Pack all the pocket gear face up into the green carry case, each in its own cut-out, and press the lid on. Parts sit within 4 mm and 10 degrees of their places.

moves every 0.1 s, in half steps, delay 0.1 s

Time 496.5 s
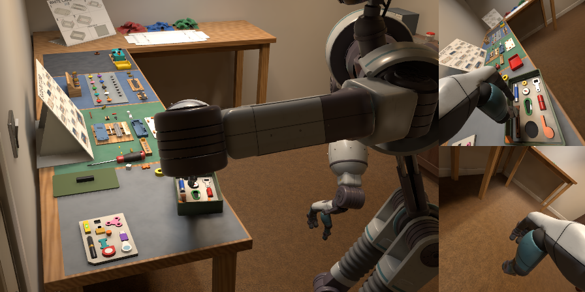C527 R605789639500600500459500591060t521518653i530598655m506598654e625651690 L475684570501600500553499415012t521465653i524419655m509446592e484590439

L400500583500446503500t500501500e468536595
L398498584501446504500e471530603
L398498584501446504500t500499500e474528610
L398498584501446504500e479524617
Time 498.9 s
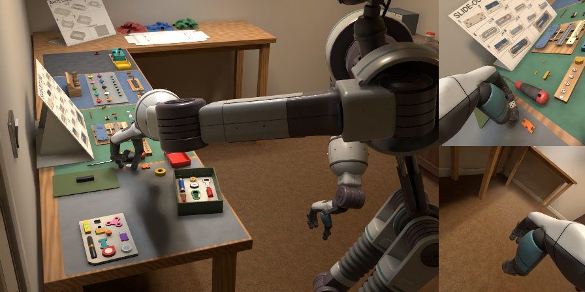C527 R606789639500600500459500591060t521518653i530598655m506598654e625651690 L425699613500600500599500484012t521465653i523418655m509446593e478611501

L501508502500502500500t501500500
Li499501500
Li500501500
L500506500
L502502499
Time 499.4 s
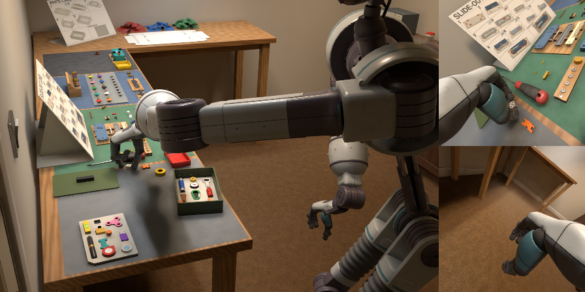C527 R606789639500600500459500591060t521518653i530598655m506598654e625651690 L425699613500600500599500483012t521465653i523418655m509446593e478611500

L502498499t501498500i500503500
L500496500t501495500i501506500
Lt500495500i501507500
Lt500495500i501507500
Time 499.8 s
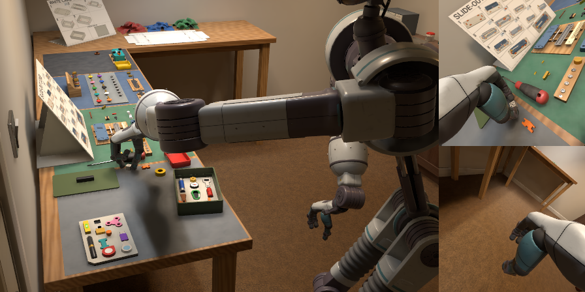C527 R605789639500600500459500591060t521518653i530598655m506598654e625651690 L425699613500600500599500483006t522461653i524423655m509446593e478611500

Lt500496500i501506500
Lt500500499i500502500
Lt500496499i500505498m500500499
Lt500493498i501508497m500500496
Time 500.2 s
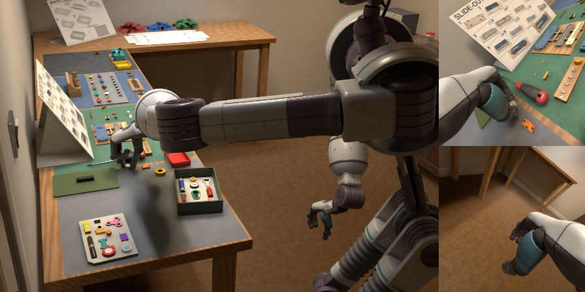C527 R605789639500600500459500591060t521518653i530598655m506598654e625651690 L425699613500600500599500483003t521460653i524427655m509446593e478611500

Lt501490498i502509497
Lt501490497m500500496
Li501509497m500500496
Lm500500496
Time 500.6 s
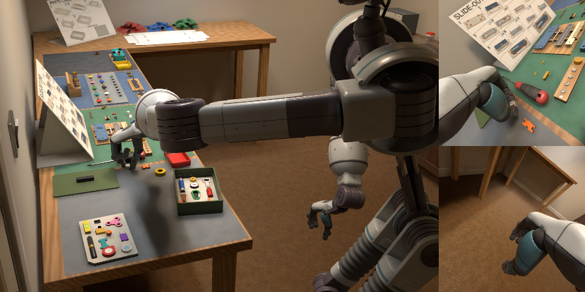C527 R605789639500600500459500591060t521518653i530598655m506598654e625651690 L425699613500600500599500483002t521459653i524427655m509445587e478611500

Lm500500496
hold
Lt502491498m500500496
L500496500
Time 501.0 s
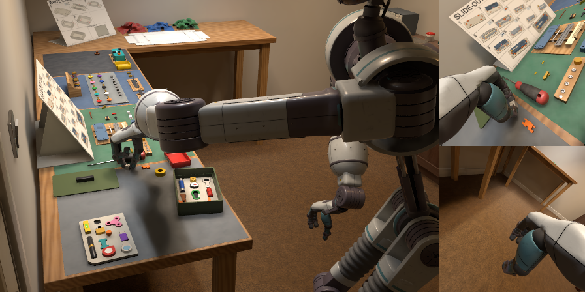C527 R605789639500600500459500591060t521518653i530598655m506598654e625651690 L425699613500600500599500483002t521459653i524428655m509445584e478611500

L500478500m500500496
L500454497e494470492
L496432488m500499498e491456481
L496426474500502500500e490452463
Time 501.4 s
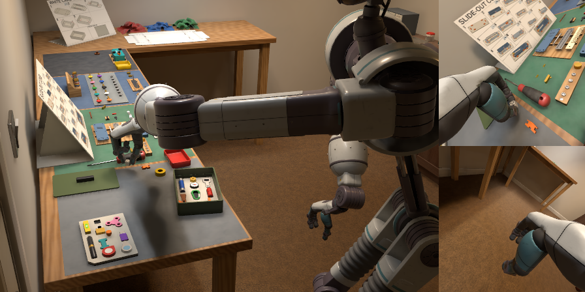C527 R605789639500600500459500591060t521518653i530598655m506598654e625651690 L425693612500600500599500483002t521459653i524428655m509445579e478608499

L506452434499510498500e490464418
L516482397499522498500e494476376
L518502373499532498500e500484351
L512500370500538497500e509482347
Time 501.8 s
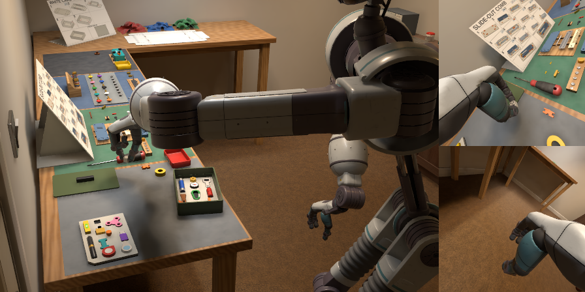C527 R605789639500600500459500591060t521518653i530598655m506598654e625651690 L427684594499600500595501470002t521459653i524428655m509444579e476599476

L502502370500546497500e519480350
L488502372500552497500e528476358
L477502373500556497500e534470371
L472502377500556497500e533456396
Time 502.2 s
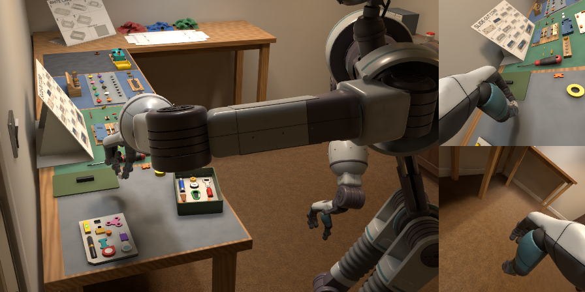C527 R605789639500600500459500591060t521518653i530598655m506598654e625651690 L426684568499600500579500439002t521459653i524428655m509444579e481595447

L471500392500550497500e528454423
L472498411500544497500
L472504421500540497500
L473506423500538497500
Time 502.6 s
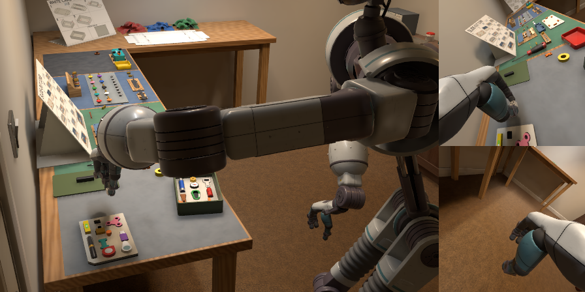C527 R606789639500600500459500591060t521518653i530598655m506598654e625651690 L420684548500600500555500416002t521459653i524428655m509444579e486589433

L474516417499536498500
L480526428499528498500
L485528452500516500500
L492524479500508500500
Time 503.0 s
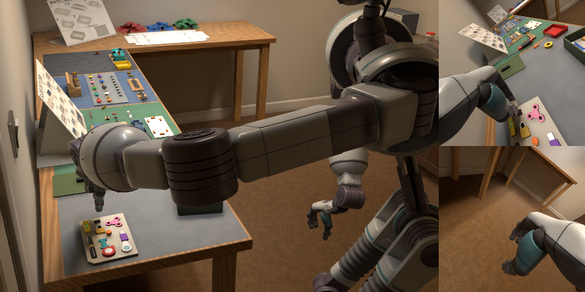C527 R605789639500600500459500591060t521518653i530598655m506598654e625651690 L416688535500600500538500407002t521459653i524428655m509444579e490596427

L497514492
L499506498
hold
hold
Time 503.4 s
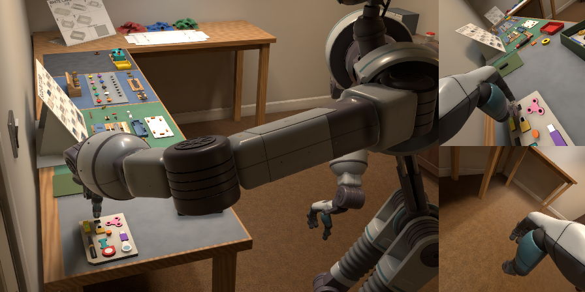C527 R605789639500600500459500591060t521518653i530598655m506598654e625651690 L415690533500600500536500407002t521459653i524428655m509444579e491600426

L502504499500498500500
L502514499500492500500
L502528499500486500500
L499530498500488500500t502490497
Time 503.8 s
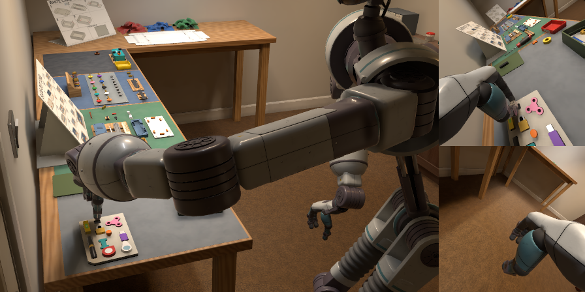C527 R605789639500600500459500591060t521518653i530598655m506598654e625651690 L416693533500600500541500409002t521459653i524428655m509444579e491600426

L499524498
L499514498
L500508500
hold
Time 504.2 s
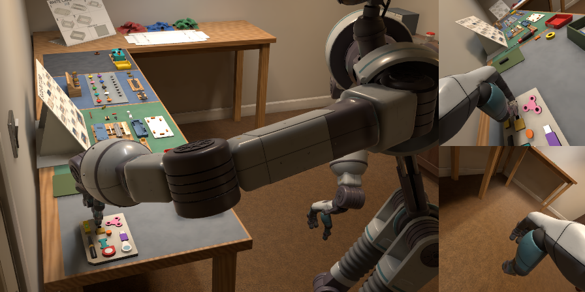C527 R605789639500600500459500591060t521518653i530598655m506598654e625651690 L416696533500600500543500410002t522458653i524427655m509444579e490601426

L501502502
hold
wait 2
L500504500
hold
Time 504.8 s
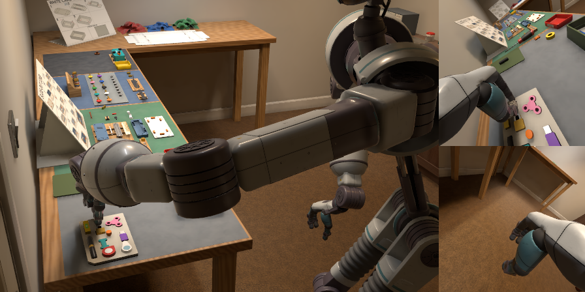C527 R605789639500600500459500591060t521518653i530598655m506598654e625651690 L416697533500600500543500410002t522458653i524427655m509444579e490601426

hold
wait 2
L500502500
L500498500
L498498501
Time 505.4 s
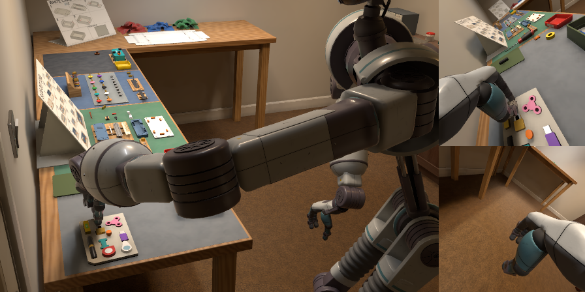C527 R606789639500600500459500591060t521518653i530598655m506598654e625651690 L416696533500600500543500410002t522458653i524427655m509444579e490601426

L498500504500502500500
L498502504
L500504503
hold
